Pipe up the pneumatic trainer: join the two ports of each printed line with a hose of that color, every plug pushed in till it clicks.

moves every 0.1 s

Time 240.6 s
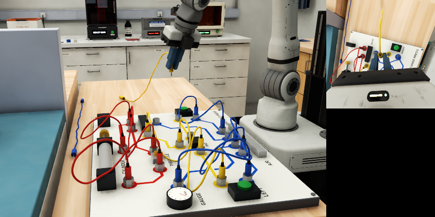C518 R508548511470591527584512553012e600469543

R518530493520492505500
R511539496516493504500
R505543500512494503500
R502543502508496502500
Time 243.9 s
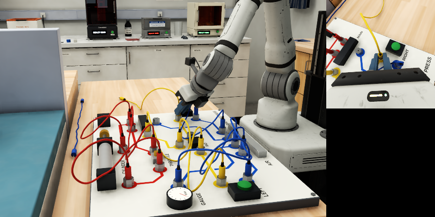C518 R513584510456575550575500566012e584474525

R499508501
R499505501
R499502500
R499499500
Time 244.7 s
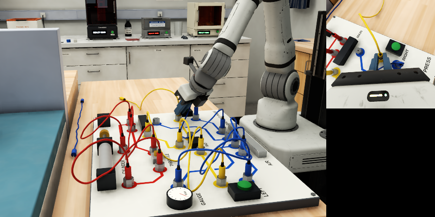C518 R513584510458577548575500566012e585474527

R499499500500500501510
hold
hold
R500499500
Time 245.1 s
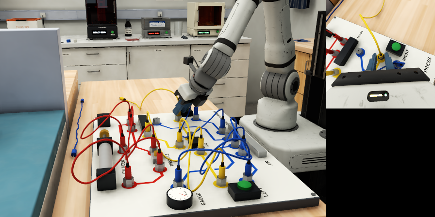C518 R512584510458577548575500566022e585474527

R502497498
R505493495501500500500
R508484491501498499500
R510475488502497497500
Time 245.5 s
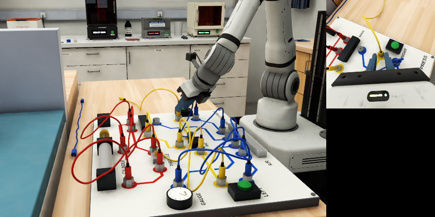C518 R515579507458577548574499567022e587473528

R510463489504495495500
R508456490505492493500
R506450494507488491500
R503448498509485488500
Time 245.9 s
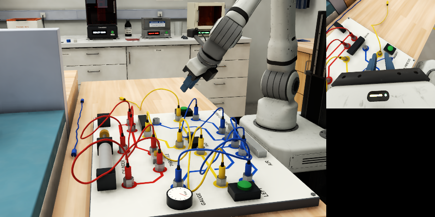C518 R518560504459577549563484576022e595471534

R500450501511483486500
R497455504512481485500
R494464508513479484500
R491475512514479483500
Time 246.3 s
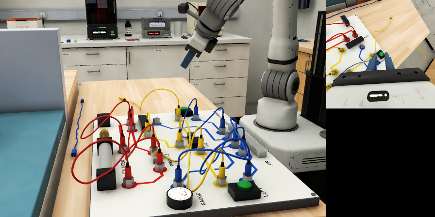C518 R517543505462577551537462585022e600470540

R487488518514479482500
R483498523514479482500
R480506528513478483500
R478512530513478483500
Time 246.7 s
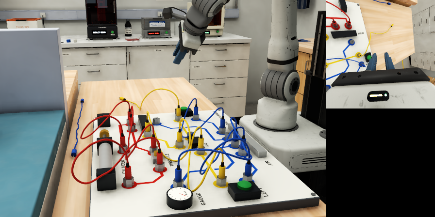C518 R509542516466576555492439579022e598470540

R477516532514478483500
R475518533514478483500
R475519534513478483500
R475520535513479483500
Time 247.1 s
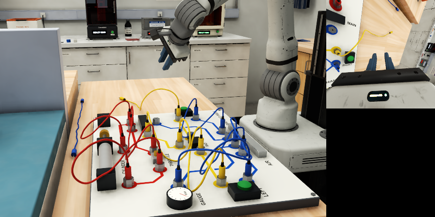C518 R498550531467573559453433557022e593470539

R475520534513479483500
R474520533513478483500
R474520534513478483500
R475521534513478483500
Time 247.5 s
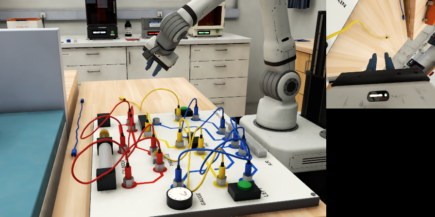C518 R489557544466571562426439529022e584472538

R475521534513478483500
R474520534513478484500
R474520534513478484500
R474520533513478483500
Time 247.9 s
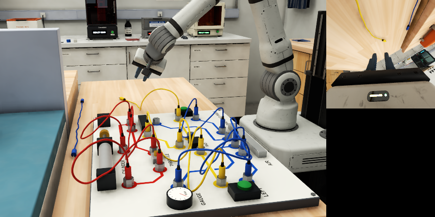C518 R476567561463567564408462487022e574475539

R474520533513478483500
R474521533513479484500
R476522531512480485500
R478522528510483487500
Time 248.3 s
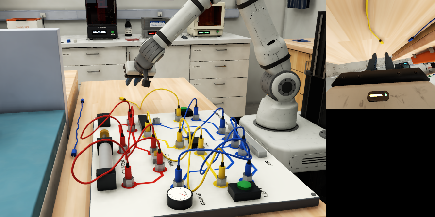C518 R466576574460565564411489455022e563479542

R483520522508487491500
R487518516505491494500
R492513509503495497500
R496508506
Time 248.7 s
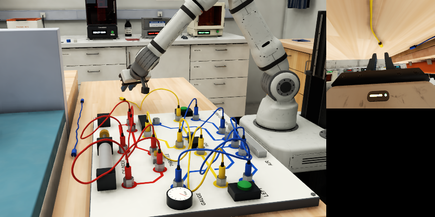C518 R461583581458564564416500445022e555484545

R498503502
R500500500500500500500
hold
R500500500
hold
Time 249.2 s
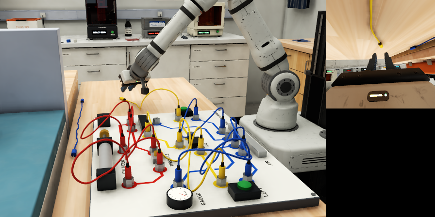C518 R461584581458564564417500445022e554484545

R500500500
hold
hold
R496504505500496500500
R492509510500492500500
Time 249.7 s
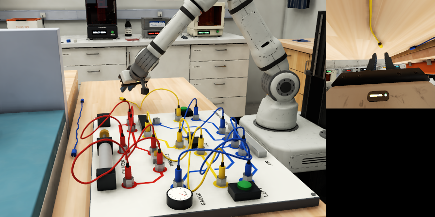C518 R460584581456564563418500443022e554484546

R490514515500490500500
R490516514500490500500
R493517510500493500500
R497516505500496500500
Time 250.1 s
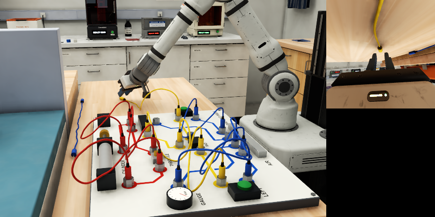C518 R456591587448564557426500433022e550487550

R499513502
R500509500
R500505500
R500502500
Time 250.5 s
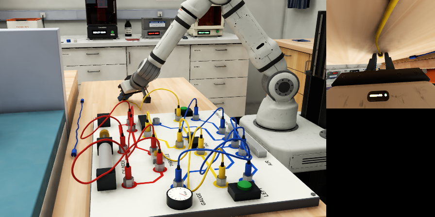C518 R456595588448564557427500432022e548488551

hold
hold
R500501500500500500478
hold
hold
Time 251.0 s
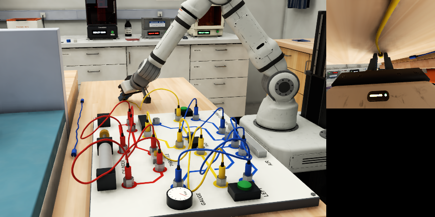C518 R456595588447563557427500432014e548488551

hold
hold
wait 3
R500497499499501500500
R501491497498502501500
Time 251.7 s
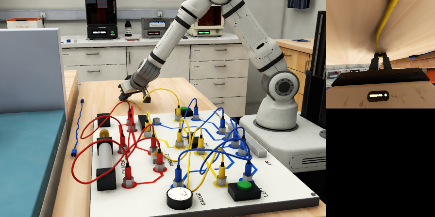C518 R456594587448564557426499433012e548488550

R504480493497504504500
R508473487495507507500
R511469479492511511500
R514468473489514514500
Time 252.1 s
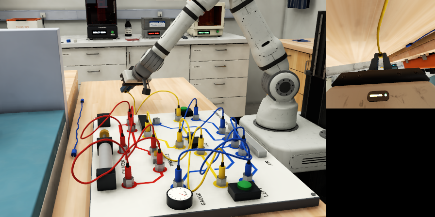C518 R458585582447563557421487441012e556483548

R518469468486516516500
R519471465485517518500
R519473463484517518500
R519474462484516518500
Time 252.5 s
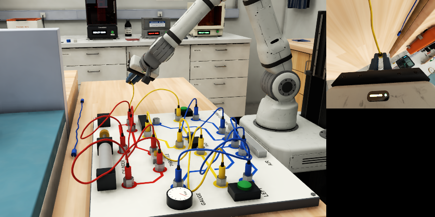C518 R467571565444561557417451471012e569477542

R520475462483516518500
R520475462483516519500
R519475462482515518500
R519475462481514518500
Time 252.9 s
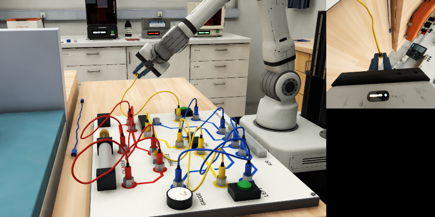C518 R476560548440559554432427505012e582472540

R519476462480514517500
R519476462480514517500
R518476462480514516500
R518476462479514515500
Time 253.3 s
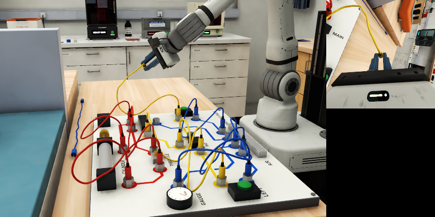C518 R485549532436559549456420540012e593470540

R518476462478513515500
R518476463477513515500
R519476463477513513500
R519477462476513512500
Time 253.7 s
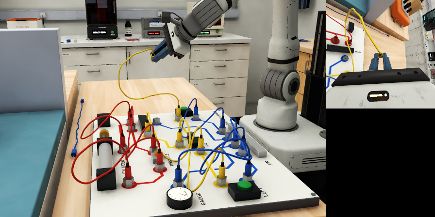C518 R493539516433561541483433572012e601469543

R519478461476513511500
R519479460476514510500
R520481459475514509500
R521484458475514507500
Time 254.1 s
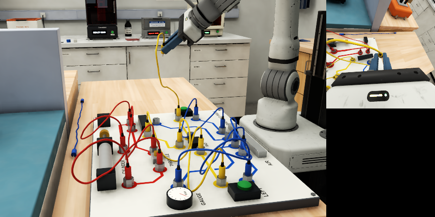C518 R502531498431565532509463592012e604469544

R523489457476515505500
R523495455476517504500
R522503456478519502500
R522512459480520500500
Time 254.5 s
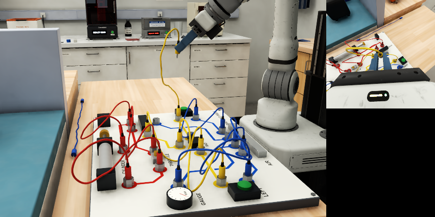C518 R512529480436572527535496594012e602470540

R520523466484522499500
R516532475488525498500
R512541484492526497500
R509547492495526497500
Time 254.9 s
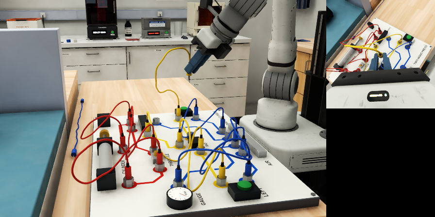C518 R518544470449578536566508574012e595472527

R506550498499524497500
R504552501502522497500
R503550503504518497500
R502546504504514497500
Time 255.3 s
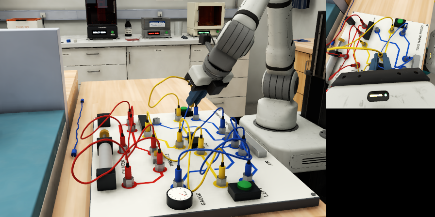C518 R520566470466578552586503551012e585478512

R501537505503510498500
R500528505502506499500
R500518504501503499500
R500510502
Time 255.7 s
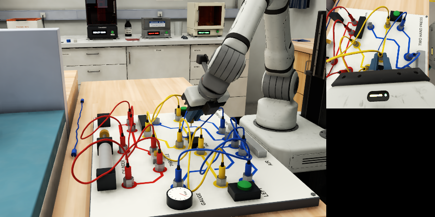C518 R520577472472577557590500544012e579483505

hold
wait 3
R500500500
hold
hold
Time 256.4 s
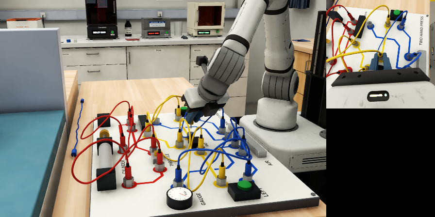C518 R520578472472577557590500544012e579483504

R500503501
R499506501
R499507500
R500507500
